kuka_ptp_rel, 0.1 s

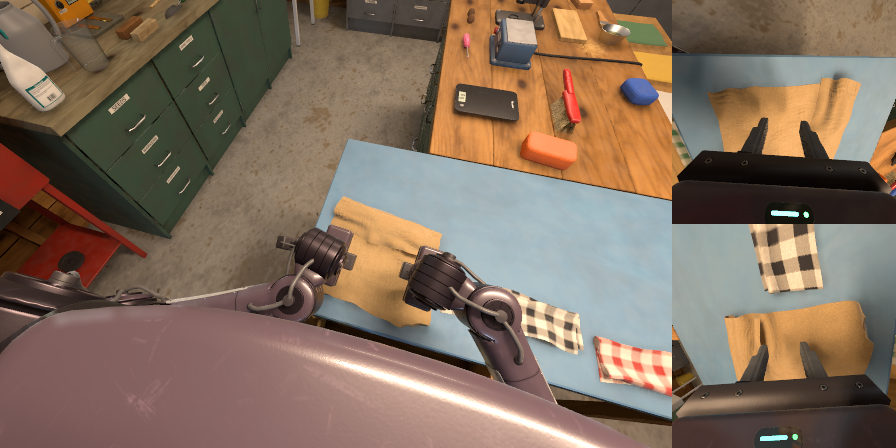R joints -8 21 -29 129 -38 -93 -10, 376 -99 938, 41 -5 -91, -90 10 -42, 45. L joints 6 32 -62 128 53 -88 -82, 375 81 937, 42 -4 -91, 90 -10 42, 45. Torso joints 822. Base. Camera 120 18 1517, 50 14 -86, 27 -96 0

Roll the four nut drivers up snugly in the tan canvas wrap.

R: PTP_REL {A1 -2.32, A2 -4.20, A3 2.56, A4 -0.03, A5 0.39, A6 -1.91, A7 -4.48}
L: PTP_REL {A1 -0.15, A2 -1.19, A3 1.08, A4 -0.38, A5 -0.53, A6 -2.99, A7 -0.99}
